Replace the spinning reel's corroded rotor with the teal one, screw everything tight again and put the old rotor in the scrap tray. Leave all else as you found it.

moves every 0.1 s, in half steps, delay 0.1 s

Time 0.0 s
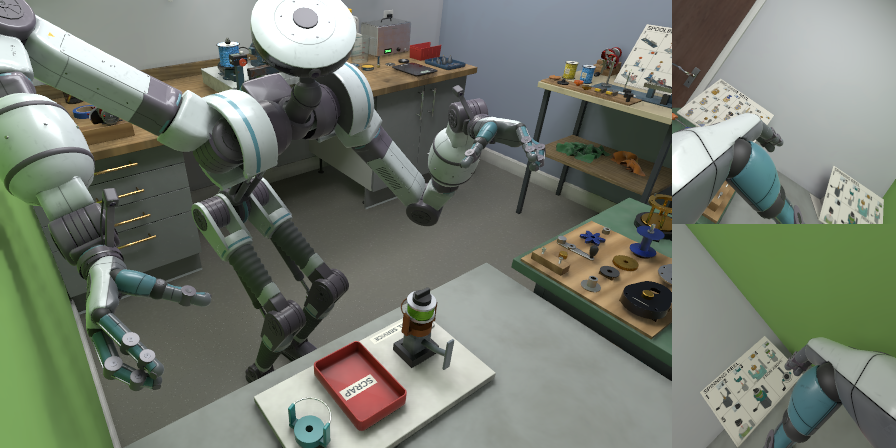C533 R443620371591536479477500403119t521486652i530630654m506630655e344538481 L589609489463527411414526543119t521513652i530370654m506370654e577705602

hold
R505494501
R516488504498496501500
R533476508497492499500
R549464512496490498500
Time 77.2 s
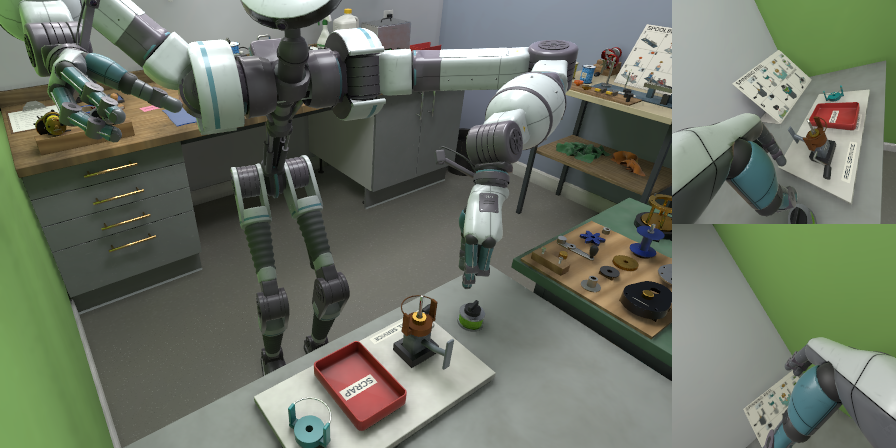C533 R434551407589538473479481404119t521486652i530630654m506630655e334501537 L561639430496600496525505597020t521471653i523415655m508446593e634575553

L477486481506570491500i500504499m500500499e488496449
Re499504503 L476488480504570495500t500499500i500502500m500499500e487512447
L475494482503572498500t500499500m500499500
L472496482503576501500t500497499i500503499m500500498
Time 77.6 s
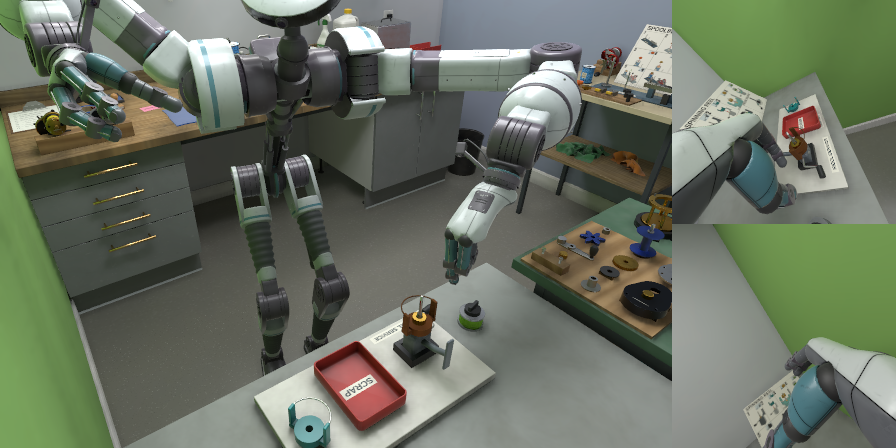C533 R434552407589538474479482404119t521486652i530630654m506630655e335501537 L556636427501600500571499571017t522469653i523417655m509445593e631577542

L471494480501580502500t500498500i500501500m500501500
L471498480503582501500t500497500i500503500m500501499e466524413
L470498478503584501500t500501501i500498501m500500501e456520401
Re497502499 L468498478503584501500t500499500i500501500e446516397
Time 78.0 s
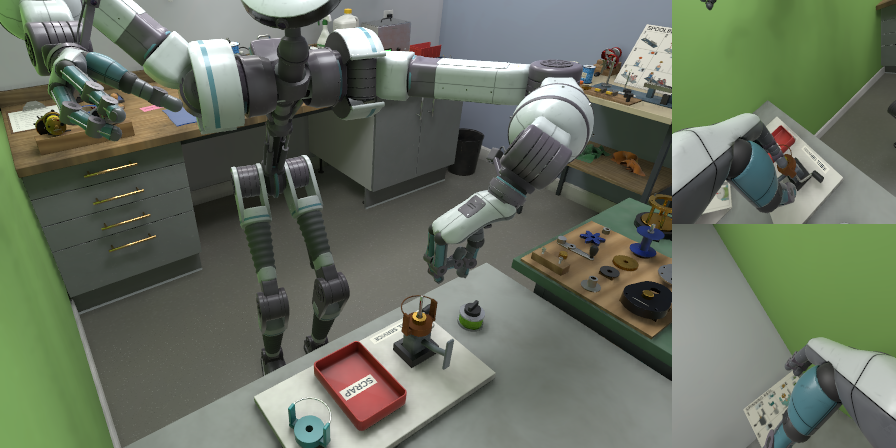C533 R434552407589538473479481404119t521486652i530630654m506630655e335501537 L551635423501600499598500518013t522466653i523419655m509446592e625582525

L469498479503584501500i500499500e439510397
Re499496498 L469492479502584499500t500498500i500501500e431502395
L469500479503586498500t500497499i500503499e424502394
L469498479503584498500t500499500i500501500e421498401
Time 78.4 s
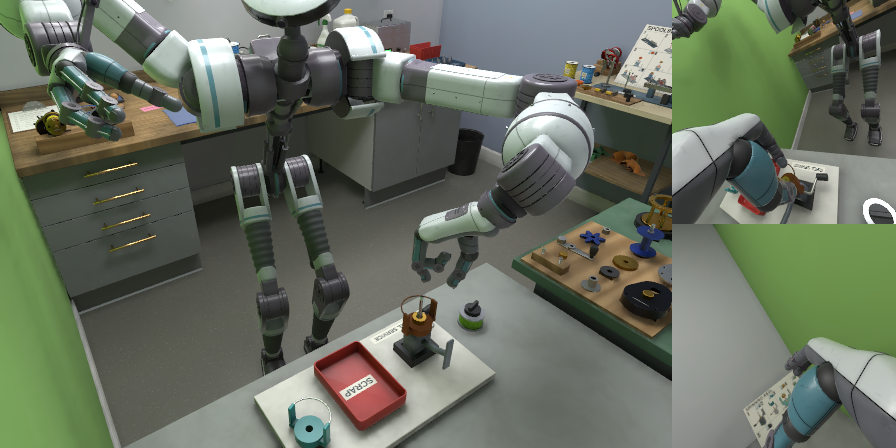C533 R434552407589538474479482404119t521486652i530630654m506630655e335501537 L544634418499600499590500456012t522465653i523419655m509446592e612584504

L469496479502582496500e420492411
L470502481502578496500t500497500i500502500m500500499e422492421
L476514484502564496500t499499500i500501500m500500501e435482439
Re499498498 L481528488502548496500t499496500i500504500e449466459
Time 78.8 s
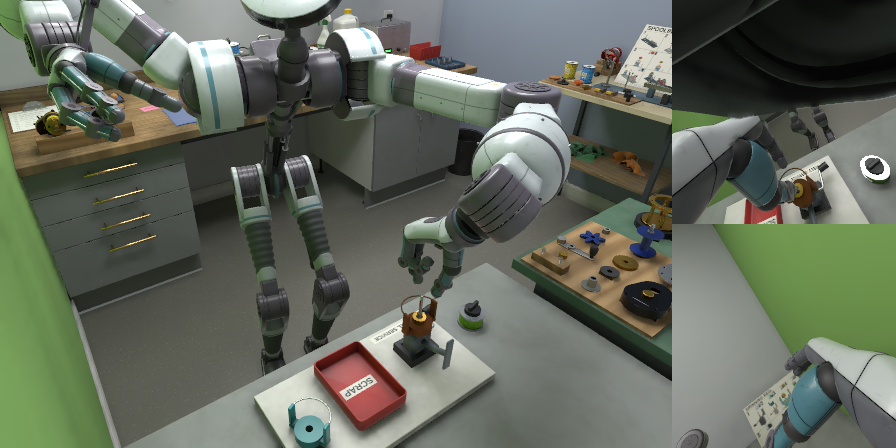C533 R434552407589538473479482404119t521486652i530630654m506630655e334502537 L538635414499600499553500415009t522463653i523421655m509446592e597582488

L490540495501530497500t500496500i501504500m500500501e468480475
L495546496499516498500t500499500i500501500e483502487
L500550500t500497499i500503499m500500498
L502540499t500499500i500501500m499500500
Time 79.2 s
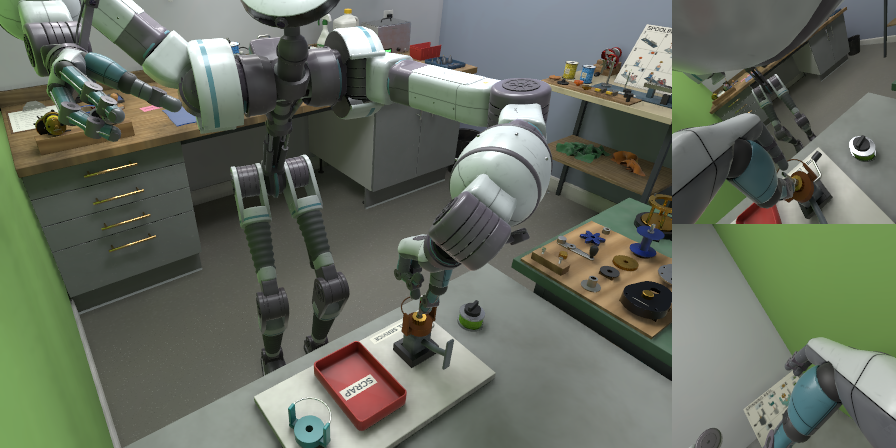C533 R434552407589538473479481404119t521486652i530630654m506630655e334500537 L537644413500600500540500408005t521460653i524424655m509446593e592581484

L501530502t500498500i500502500m500500499
L500516500t500502501i500498501m500500501
L498508501t500498500i500501500
L498506501t500496500i500503500
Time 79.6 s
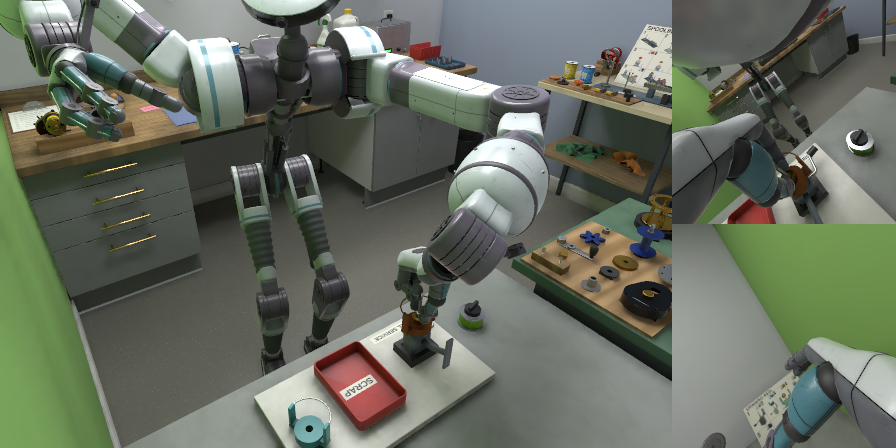C533 R434552407589538474479482404119t521486652i530630654m506630655e334500537 L537648413500600500540500408004t521460653i524425655m508446593e592584484

L500510500t500495500i500504500
L502518499t500495500i500503500
L500528500t500495500i500504501
L500540500t500498500e498510497
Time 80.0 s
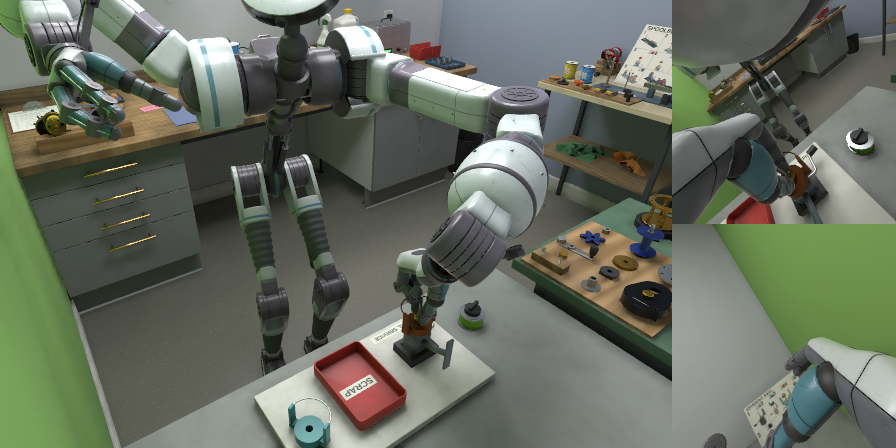C533 R434551407589538474479481404119t521486652i530630654m506630655e334500537 L537649413500600499540499408000t521458654i524430655m508446593e592585484

L502542499502500499500t500498499i500504500e498512497
L502544496t500493498i500501499
Lt500490498i500502499m500500497
L504544495m500501496
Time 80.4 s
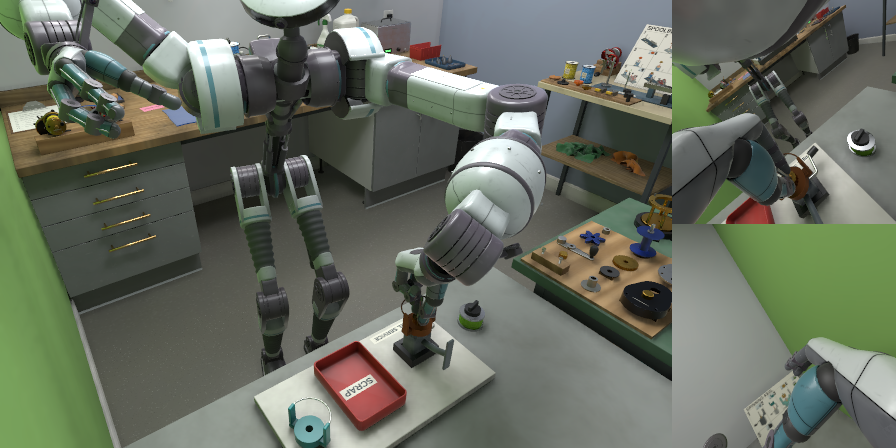C533 R433551408589538473479481404119t521486652i530630654m506630655e334501537 L537649414501600500540499408000t521459654i525433655m508446593e592584484

hold
L503546498m500500496
L503550498500496500500
L502552496501482502500
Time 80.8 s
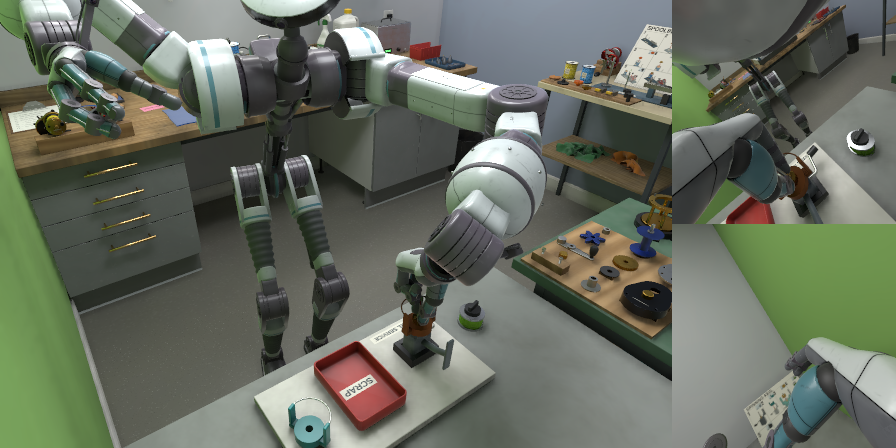C533 R433551408589538473479481404119t521486652i530630654m506630655e334501537 L537649414501600499541499409000t521459654i525433655m509446587e592584484

L502552496503466501500
L504552495503446501500e533526527
Re503496501 L504552495501430502500e548524544
L504552495501420502500e557526554
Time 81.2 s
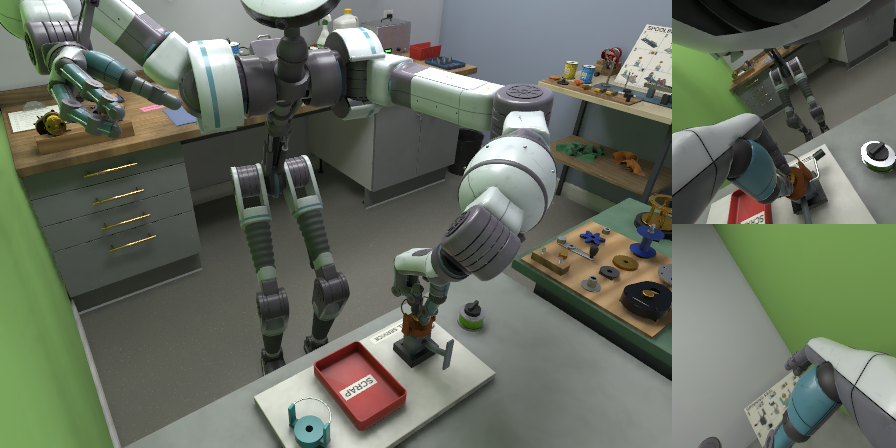C533 R434551408589538474479481404119t521486652i530630654m506630655e334502537 L537649414501600499572499430000t516459654i525435654m509446587e599585490

L505552492501416502500m500500499e560522564
L505552492499416503500e561518566
L506552494499416503500e562514570
L509552495501414502500e556508569
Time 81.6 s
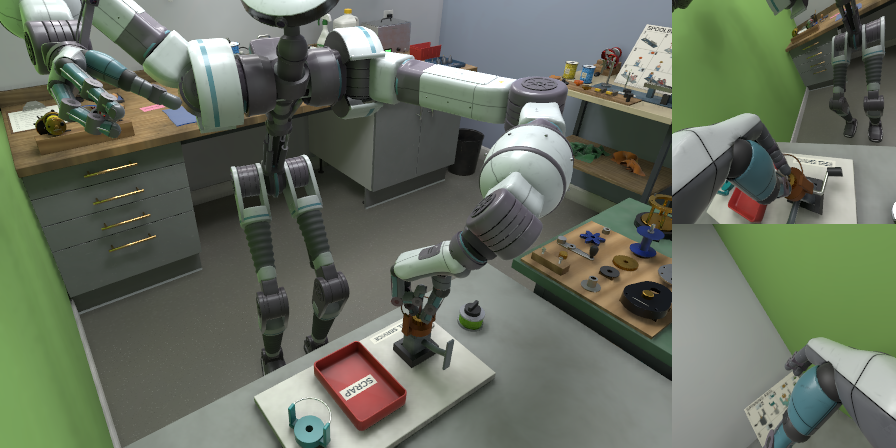C533 R433551408589538473479481404119t521486652i530630654m506630655e334501537 L536649413501600499599498484000t515459654i525435654m509446586e611584503

L510552497501416502500e551500568
Re502494499 L511552498499418503500e544488565
L510552501499420503500e536476560
Re502494499 L510552501501426502500
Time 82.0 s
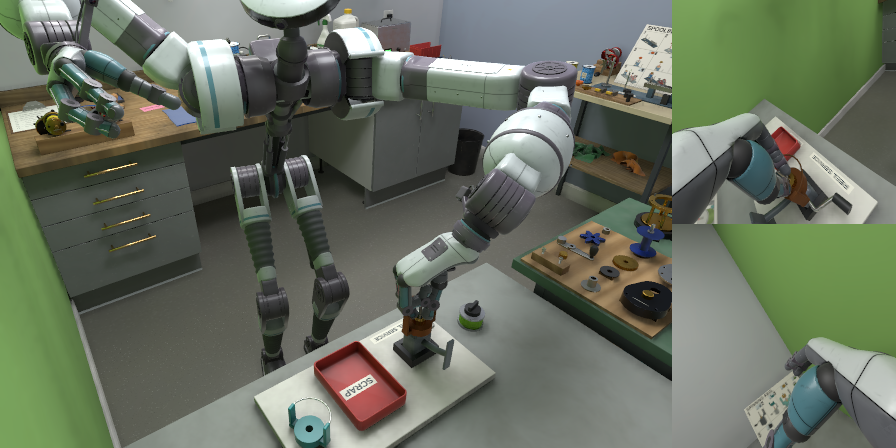C533 R433551408589538473479481404119t521486652i530630654m506630655e334501537 L536649413501600499590499543000t515459654i525435654m509446586e619577515

L508552502501436502500
L508552502500442500500
L509552504502444499500e499458510
L508552505502446499500e497476502
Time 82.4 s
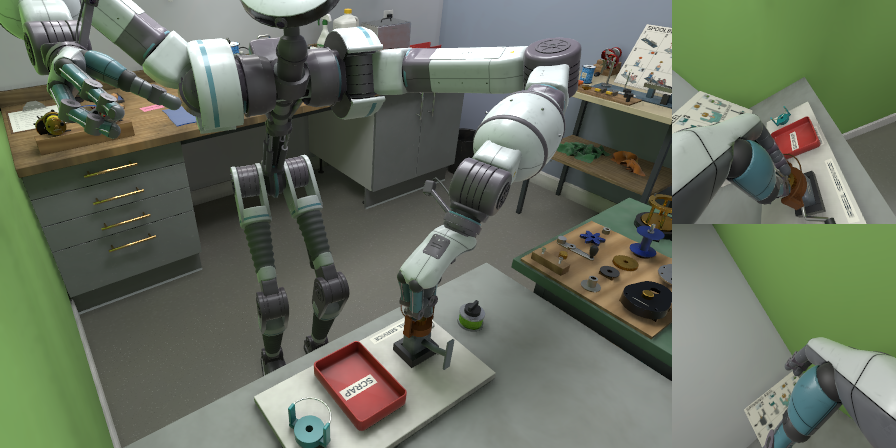C533 R433551408589538473479481404119t521486652i530630654m506630655e334501537 L537649412500600499562501578000t514458654i525435654m509446586e620566520

L508554505503446498500e507522503
L509554506504444500500e509546499
L508554505504440500500e500536488
L506554506503434498500e495526480
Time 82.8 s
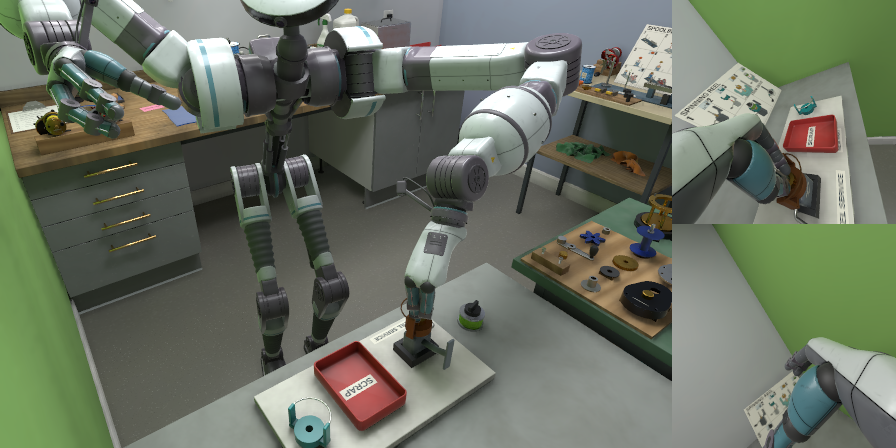C533 R434551408589538473479481404119t521486652i530630654m506630655e334501537 L537649412499600498526502597000t514457654i525434654m509446586e621568520

L506554506503426498500e486526466
L506554506504420500500e475524452
L504554507506416499500e461524437
L502554508506416499500e454522428
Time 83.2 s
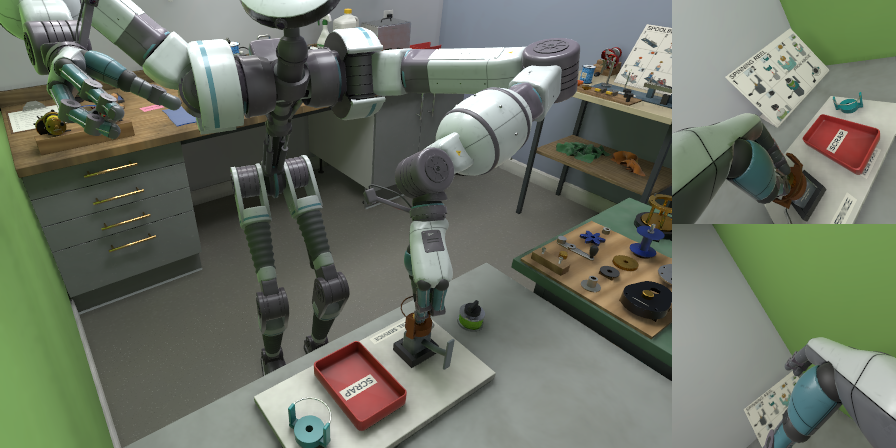C533 R433551408589538473479481404119t521486652i530630654m506630655e334501537 L538649412499600498470502595000t514457653i525433655m509446586e617569513

L501554506506416499500e450522425
L500554507506418499500e444522424
L500554507508434498500
L500552507508452498500t505495499i500501499
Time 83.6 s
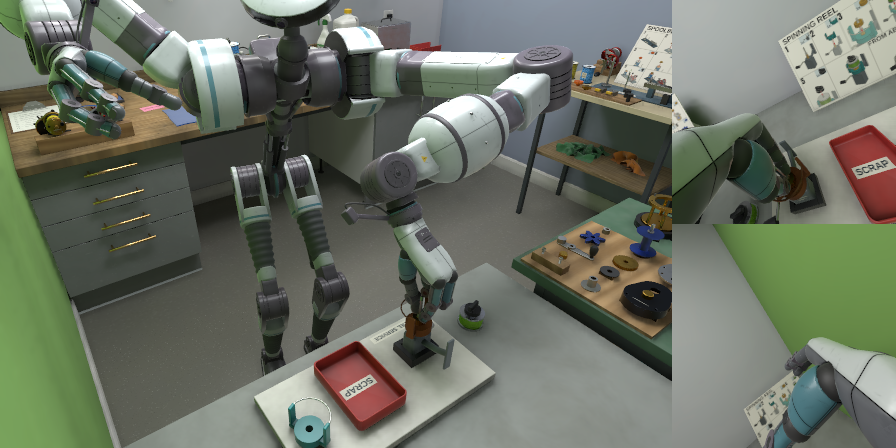C533 R434551408589538473479481404119t521486652i530630654m506630655e335501537 L538649412500600497423502564000t514456653i525433655m509446586e607570500

L500538507507470500500t502499500i500501500
L499524505507484500500t500501500i500500501
L499506505i500501500
L499490505504502500500t500502500i500499500e497486499
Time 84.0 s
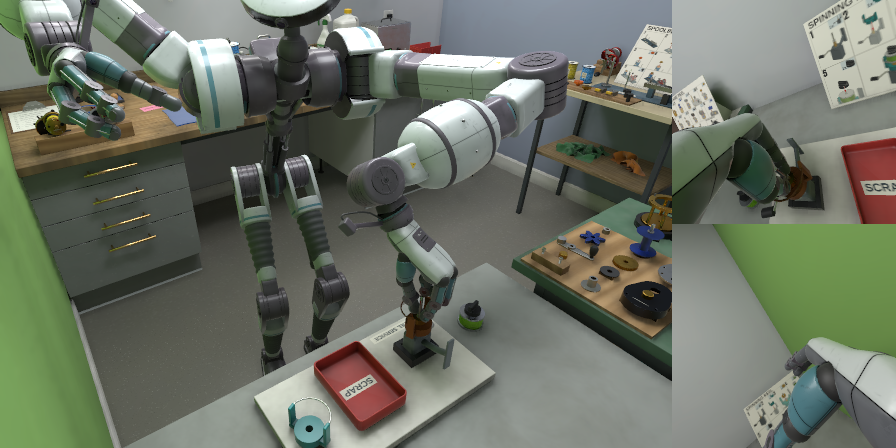C533 R434552407589538474479481404119t521486652i530630654m506630655e334501537 L538648413500600499415501552000t514458653i525433655m509446586e604571497

L499488503503522501500e513484518
L499492503502548499500t500503500i499496500e528490534
L501500502502576499500t502503500i499494499m500500502e551498560
L502500499501598502500t505501500i499493499m500500504e563502581
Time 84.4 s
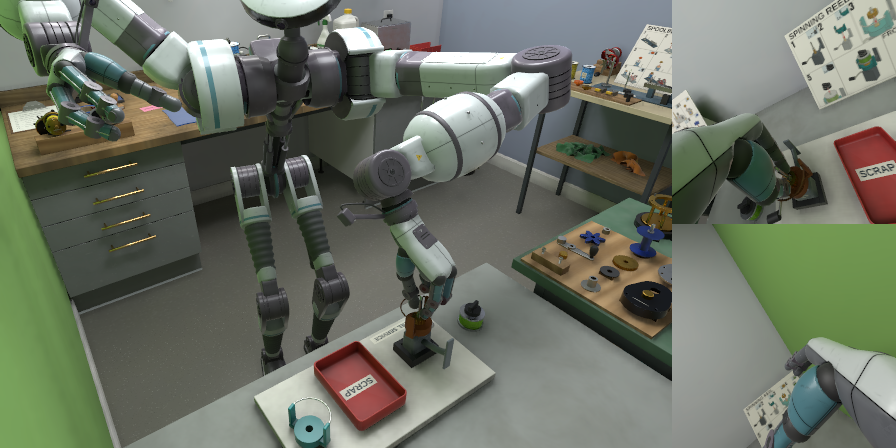C533 R434552407589538474479481404119t521486652i530630654m506630655e334501537 L538647413502600500437501577003t515460653i524429655m509446586e610568504

L502498499499602503500t505499500i499494500m500500503
L503500501499598503500t504499500i499498501m500500503e552502578
L500502500499586503500t503499500i500500501m500500503e530470557
L499498498500572504500e514454538
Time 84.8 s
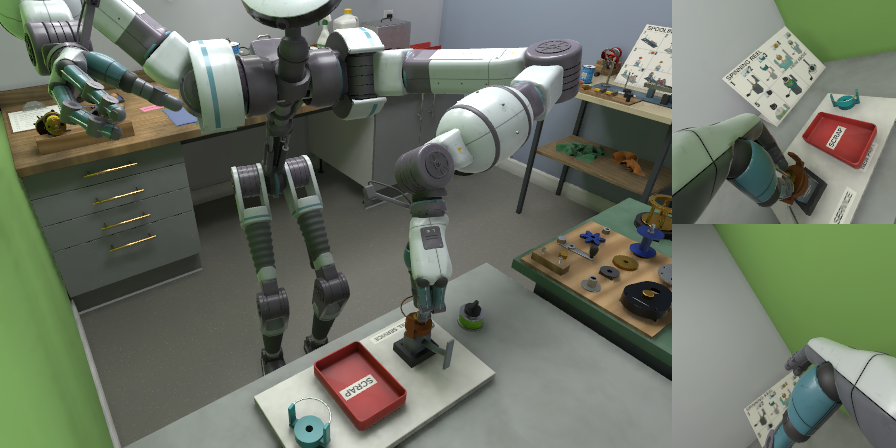C533 R434551407589538474479481404119t521486652i530630654m506630655e334501537 L538647413502600501502499600004t520460653i524424655m509446591e619566518

L499498498500564504500i500501500m500500502e509468527
L502498499500562504500e506482517
L502500499500558504500m500500501
L501500497499556503500
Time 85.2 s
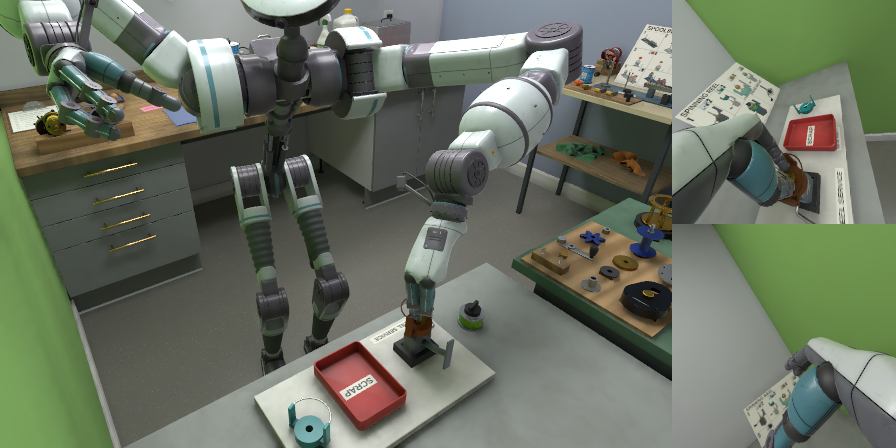C533 R434552407589538474479481404119t521486652i530630654m506630655e334500537 L538647413502600500547499588003t521459653i524425655m509446592e620561521

L501502497499556503500
L499500498501556502500e504548491
L500500500501560502500
L500500500501566502500e492556472
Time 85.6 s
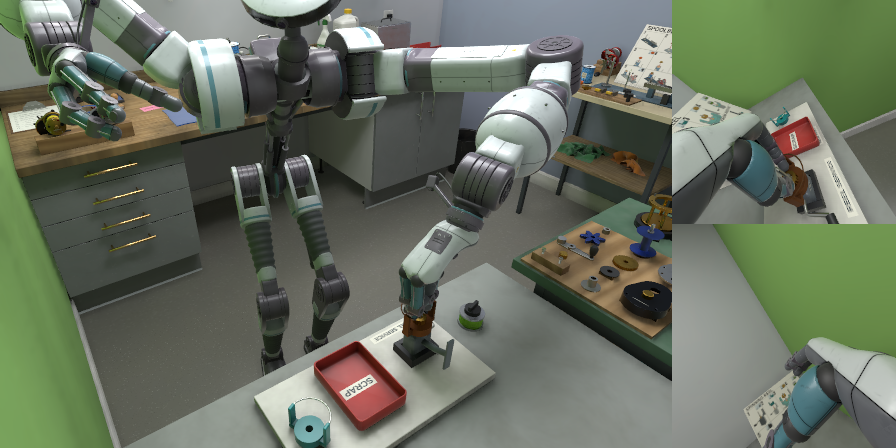C533 R434552407589538474479481404119t521486652i530630654m506630655e334501537 L538646413501600499579499561003t521459653i524425655m509446593e621571519

Re499500498 L499502498501568502500
L497502499503576501500
L497500499503588501500
L498506501504598500500e446534423
